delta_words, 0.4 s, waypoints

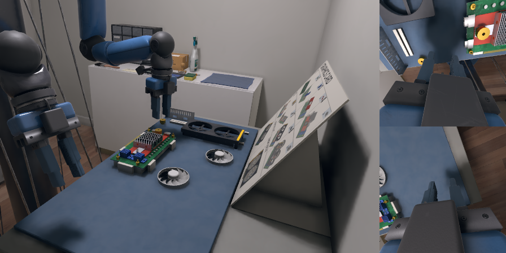R -203 284 397, 39 89 -26, -56 0 -83, 28. L -77 325 830, 0 100 0, -67 0 -74, 35. Base. Camera 1253, 2 41 91, 100 -6 0

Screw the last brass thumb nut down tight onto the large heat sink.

L down 6 away 27 ccw 26 B500500500
